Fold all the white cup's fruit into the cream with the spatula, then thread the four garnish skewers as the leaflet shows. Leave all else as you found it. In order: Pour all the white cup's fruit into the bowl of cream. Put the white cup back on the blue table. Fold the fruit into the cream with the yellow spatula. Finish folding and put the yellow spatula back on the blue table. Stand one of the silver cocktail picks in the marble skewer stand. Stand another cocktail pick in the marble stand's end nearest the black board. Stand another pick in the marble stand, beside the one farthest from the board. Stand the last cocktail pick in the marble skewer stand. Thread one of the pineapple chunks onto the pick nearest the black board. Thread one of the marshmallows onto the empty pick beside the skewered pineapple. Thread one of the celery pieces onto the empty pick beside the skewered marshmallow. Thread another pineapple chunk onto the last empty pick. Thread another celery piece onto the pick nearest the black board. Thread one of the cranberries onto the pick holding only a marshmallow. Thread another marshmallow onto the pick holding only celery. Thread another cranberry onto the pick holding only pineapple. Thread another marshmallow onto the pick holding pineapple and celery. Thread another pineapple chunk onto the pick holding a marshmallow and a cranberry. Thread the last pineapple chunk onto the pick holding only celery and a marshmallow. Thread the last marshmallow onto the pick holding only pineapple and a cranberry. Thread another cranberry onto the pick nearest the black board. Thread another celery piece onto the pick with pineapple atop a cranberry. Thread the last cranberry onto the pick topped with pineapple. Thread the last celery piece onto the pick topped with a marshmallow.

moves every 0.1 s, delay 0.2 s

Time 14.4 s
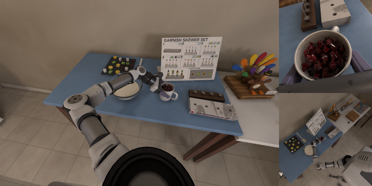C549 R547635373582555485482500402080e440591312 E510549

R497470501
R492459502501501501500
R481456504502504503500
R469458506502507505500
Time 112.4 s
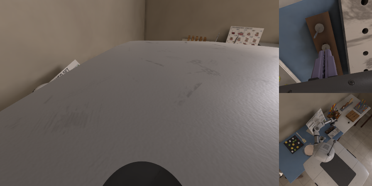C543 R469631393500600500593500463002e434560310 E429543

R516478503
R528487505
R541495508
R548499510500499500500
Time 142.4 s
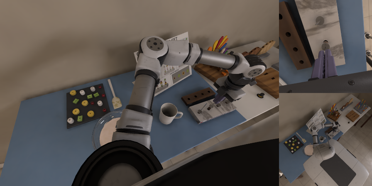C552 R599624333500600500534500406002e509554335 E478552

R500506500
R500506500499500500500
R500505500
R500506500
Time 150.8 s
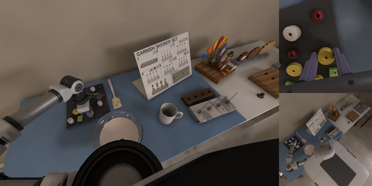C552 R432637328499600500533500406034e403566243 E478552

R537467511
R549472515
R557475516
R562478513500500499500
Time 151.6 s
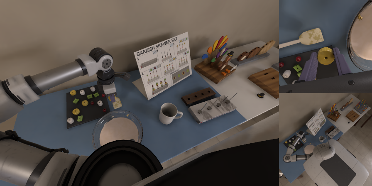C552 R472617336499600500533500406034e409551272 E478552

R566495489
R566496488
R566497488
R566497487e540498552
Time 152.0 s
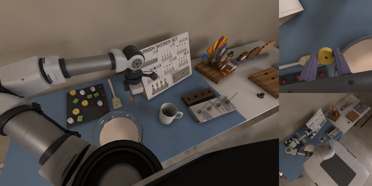C552 R504614331499600500533500406034e419545293 E478552

R567497488501499499500e545509554
R567497488e552507551
R566497488
R566496488
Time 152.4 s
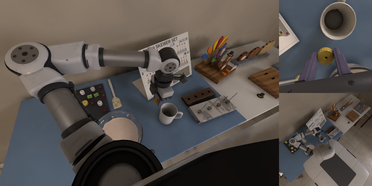C552 R529613327500600500534500406034e439546315 E478552

R566496490
R567497495e566508529
R565499501e564517525
R558501507e557514517
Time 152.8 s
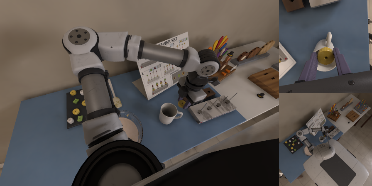C552 R557612323500600500534500406034e467545330 E478552

R548501510
R534501510
R520500508
R508500506
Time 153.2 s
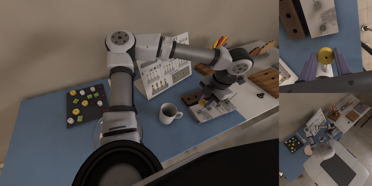C552 R579612326500600500534500406034e488549335 E478552

hold
hold
hold
R500500500
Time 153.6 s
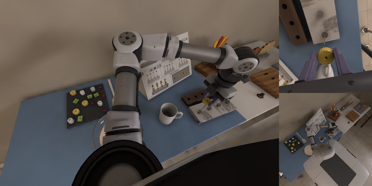C552 R580612327500600500534500406034e490549335 E478552

R501500500
R505501501
R509501503500501500500
R510503503
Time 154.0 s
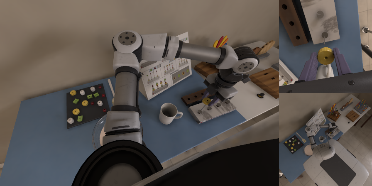C552 R581612327500600500534500406034e490549335 E478552

R508505503
R504506502
R501507501
R500509500
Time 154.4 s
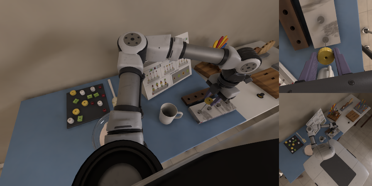C552 R584614328500600500533500406034e493551336 E478552

R500510500
R501513500
R500516499
R500521499
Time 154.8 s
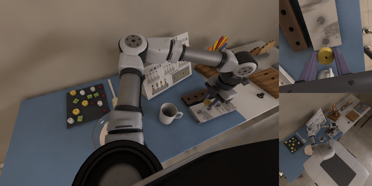C552 R584619328500600500533500406034e494553336 E478552

R500523500
R500524500
R500524500
R500522500
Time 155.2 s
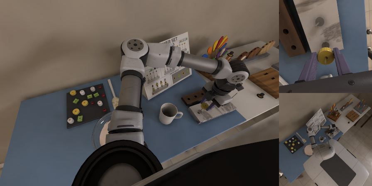C552 R584628328500600500533500406034e494557337 E478552

R500519500
R500513500
R500508501
hold
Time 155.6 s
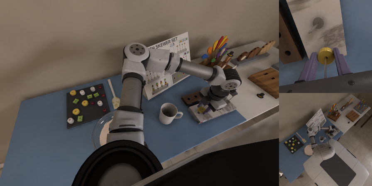C552 R584636328500600500533500406034e495561338 E478552

hold
hold
R500500499500500500513
hold
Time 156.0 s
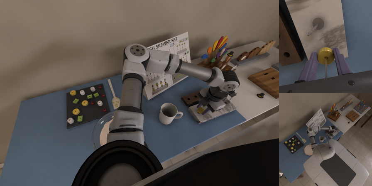C552 R584637328500600500533500406034e495561338 E478552

R500500500
hold
hold
hold
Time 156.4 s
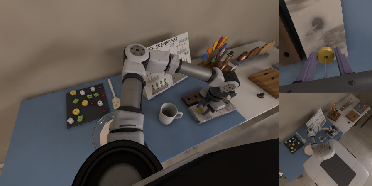C552 R584637328500600500533500406047e495561338 E478552

R500497500
R500491500
R500479500
R500465500
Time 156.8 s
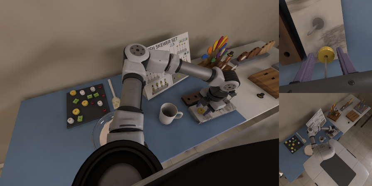C552 R584634328500600500533500406047e495561338 E478552

R499457501500500500491
R497456502
R488465505
R476479511
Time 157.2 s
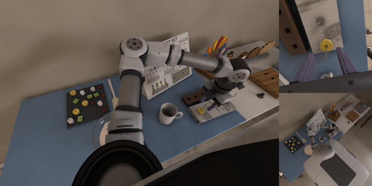C552 R583619329500600500533500406047e493552336 E478552

R462491518
R451497524
R443500525
R439503522
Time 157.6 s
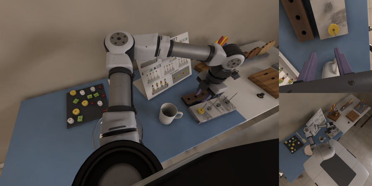C552 R566613337501600500533500406038e478549334 E478552

R437505518e443508483
R436507514
R436509509
R436511503
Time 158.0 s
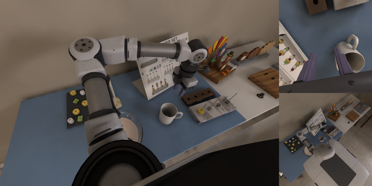C552 R542615344501600500533500406038e453552326 E478552

R435512501
R435512500499500501500
R436512499
R436512499
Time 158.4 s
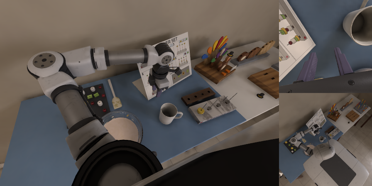C552 R511620345501600500533500406038e430556311 E478552

R435513500
R435513500
R436512500e473511453
R436512499e478512455
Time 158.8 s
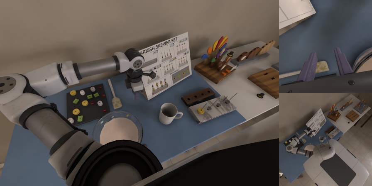C552 R487625344500600500533500406038e414559291 E478552

R436512499
R435512500
R440512500
R448510499
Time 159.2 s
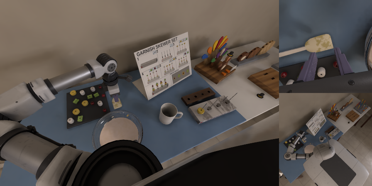C552 R460630344500600500533500406038e406564271 E478552

R460507499
R474505500500499501500
R486503500
hold
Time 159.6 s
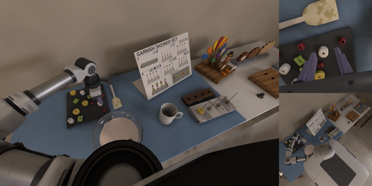C552 R442634344500600500534500406038e404566262 E478552

R499500500
hold
hold
R500505502
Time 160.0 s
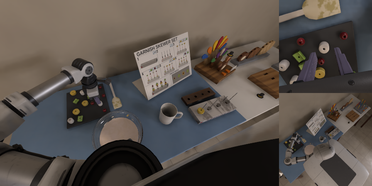C552 R441634344500600500534500406038e404566262 E478552

R500512503
R500519502
R499522502
R500520501
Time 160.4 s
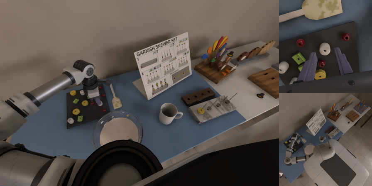C552 R441640345500600500534500406038e404568263 E478552

R500515500
R500508500
R500503500
hold
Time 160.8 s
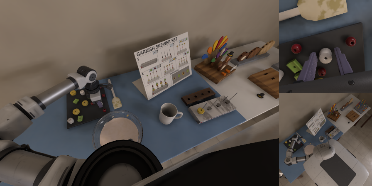C552 R440645345500600500534500406038e404571263 E478552

R500500500500501500480
hold
hold
hold
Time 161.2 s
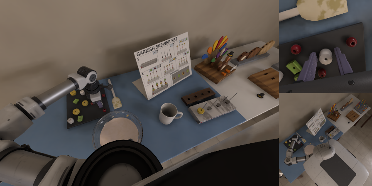C552 R441645345500600500533500406037e404571264 E478552

hold
hold
hold
hold
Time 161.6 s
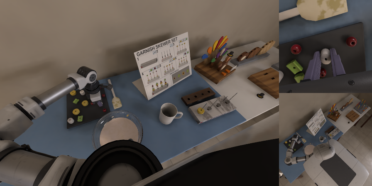C552 R441645345500600500533500406021e404571264 E478552

hold
hold
R500494500
R501486500
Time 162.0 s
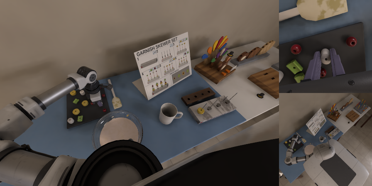C552 R441645345500600500533500406020e404571264 E478552

R503474500
R509467500
R522470499e502488506
R537477498
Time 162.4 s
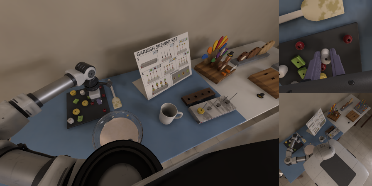C552 R443634345499600500534500406020e404566263 E478552

R551483497
R560485496
R564486496500499499500
R564486496
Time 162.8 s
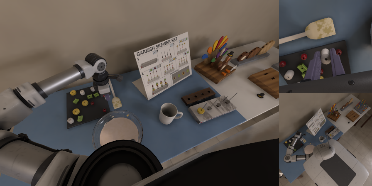C552 R462627344499600500533500406020e407562273 E478552

R563486496
R564486496
R564486497
R564486496
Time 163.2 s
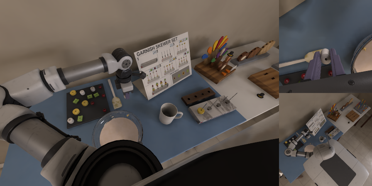C552 R489621342500600500534500406020e415557291 E478552

R563486496
R563486495
R564487493
R563489489
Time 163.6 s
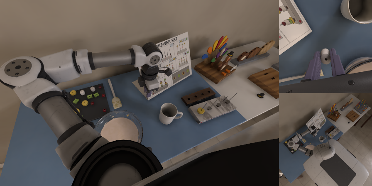C552 R520614340500600500534500406020e431551310 E478552

R562491483
R560494477
R559497473
R558499472
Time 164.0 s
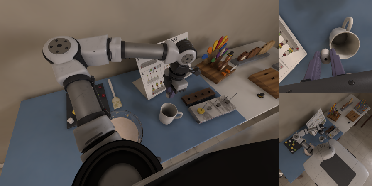C552 R543611333500600499534500406020e453546325 E478552

R560500480
R563500492
R564501505
R561501514
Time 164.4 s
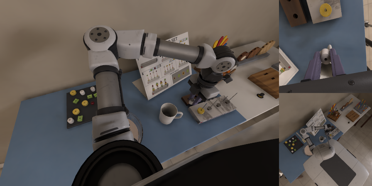C552 R569611325500600499534499406020e479544333 E478552

R553501518501500499500
R544501518
R531501513
R518501509
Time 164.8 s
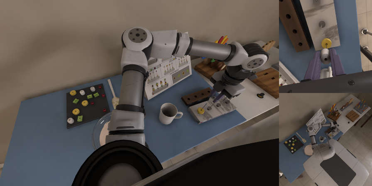C552 R592611331500600500534500406020e501547334 E478552

R508500505
hold
hold
R499500501
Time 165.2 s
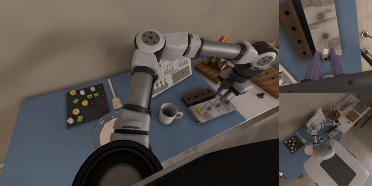C552 R597611333500600500534500406020e506548334 E478552

hold
hold
R503500501
R506501501500501501500
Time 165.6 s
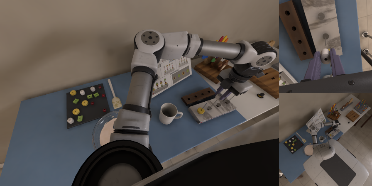C552 R597611333501600500534500406020e506548334 E478552

R507503501
R505505501
R503506501
R501507501
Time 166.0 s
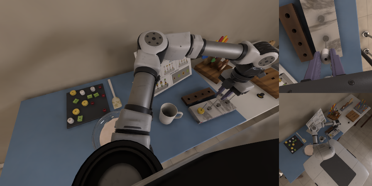C552 R599612334500600500533500406020e508549334 E478552

R500509500
R500510500
R500513500
R500517500
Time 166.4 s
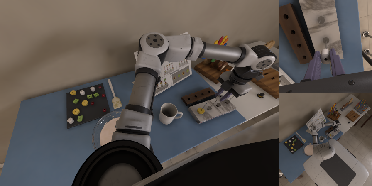C552 R599616334500600500533500406020e509551334 E478552

R500521500
R500523500
R500524499
R499524500
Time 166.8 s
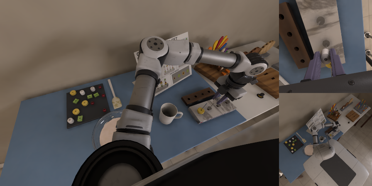C552 R599624334500600500534500406020e509555335 E478552

R500522500
R500519500
R500513500
R500508500
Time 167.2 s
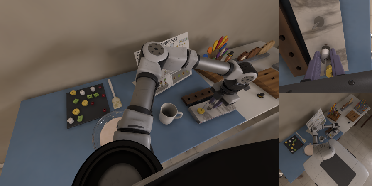C552 R599634334500600500533500406020e510559336 E478552

hold
R500501500
hold
hold
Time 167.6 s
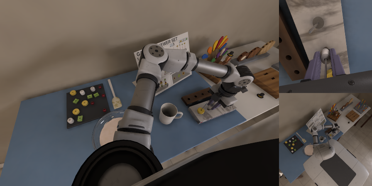C552 R599636334500600500533500406020e510560336 E478552

R500500500500500500519
hold
hold
hold
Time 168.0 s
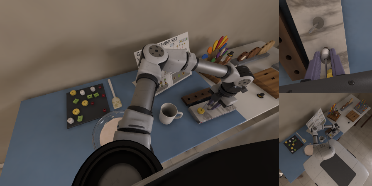C552 R599636334500600500533500406033e510560336 E478552

hold
hold
R500496500
R500491500
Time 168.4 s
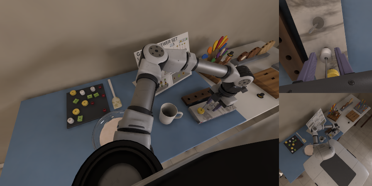C552 R599636334500600500534500406039e510560336 E478552

R500480500
R500467500
R499459500
R496458501
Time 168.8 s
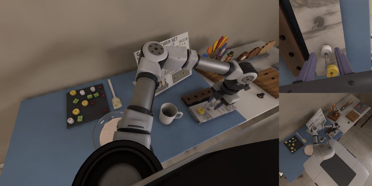C552 R599625334500600500533500406039e509556335 E478552

R487466503
R474479507
R460491511500501500500
R448498514e448499502
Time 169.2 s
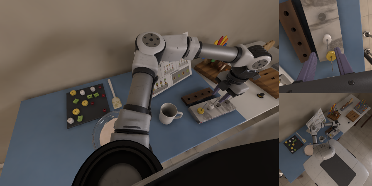C552 R591613336500600500533500406039e503549335 E478552

R440500514500502500500
R437501513
R436501509499502501500
R436503505
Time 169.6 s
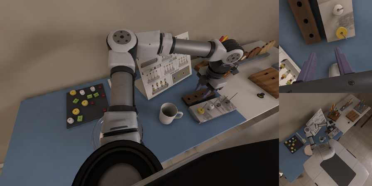C552 R566613341501600501531500405039e479548334 E478552

R435504502
R435504499500501500500
R435504497500502500500
R436504495
